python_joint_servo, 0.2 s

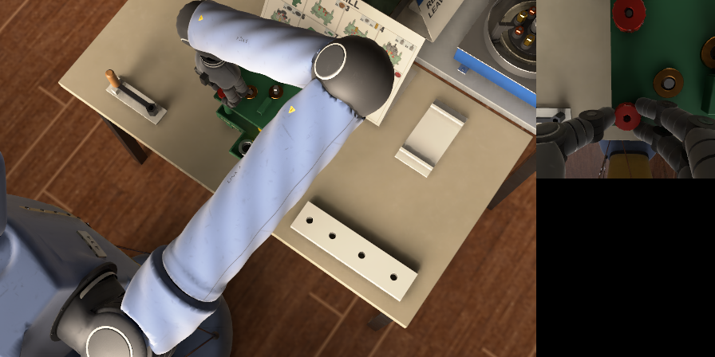R joints 118 12 -126 117 -52 12 -77, 621 34 980, -1 1 -100, -5 -100 -1, 20, tips 0 -23 176, 15 20 177, -15 20 177. Torso joints 738. Base. Camera 196 -504 2509, 19 20 -96, 59 -81 -5
arm.servo_j([2.058, 0.205, -2.192, 2.044, -0.904, 0.213, -1.336])
arm.gripper.move(0.020)
arm.move_thumb(0.000, -0.023, 0.176)
arm.move_index(0.015, 0.020, 0.177)
arm.move_middle(-0.015, 0.020, 0.177)
torso.move(0.738)
base.move(0.000, 0.000, 0.000)

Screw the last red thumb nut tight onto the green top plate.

arm.servo_j([2.034, 0.218, -2.158, 2.038, -0.949, 0.210, -0.929])
arm.gripper.move(0.005)
arm.move_thumb(0.000, -0.007, 0.170)
arm.move_index(0.015, 0.009, 0.174)
arm.move_middle(-0.015, 0.009, 0.174)
torso.move(0.737)
